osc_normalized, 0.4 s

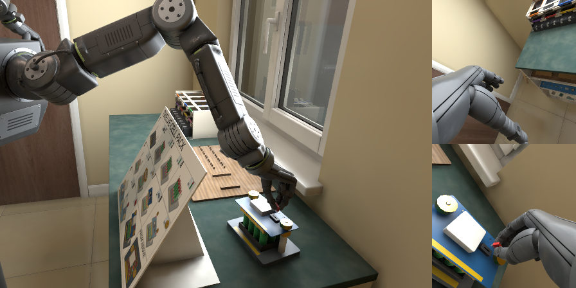R 126 -739 122, -11 -17 -98, 69 -72 4, 1, tips 13 32 104, 20 46 105, 6 45 106, -9 35 47, -18 35 43. L 446 227 348, 0 0 -100, -100 0 0, 81, tips 13 10 103, 18 -89 104, 3 -90 105, -11 -90 102, -24 -88 86. Base. Camera -478 -746 500, 90 24 -38, 28 -96 6

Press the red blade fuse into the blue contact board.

[0.004, 0.006, -0.049, -0.060, -0.004, 0.027, 1.00, 0.000, 0.000, 0.000, 0.000, 0.000, 0.000, 0.000, 0.000, 0.000, 0.000, 0.000, 0.000, 0.000, 0.000, 0.000, 0.000, 0.000, 0.000, 0.000, 0.000, 0.000, -1.00, 0.000, 0.000, 0.000, 0.000, 0.000, 0.000, 0.000, 0.000, 0.000, 0.000, 0.000, 0.000, 0.000, 0.000, 0.000, 0.000, 0.000, 0.000]
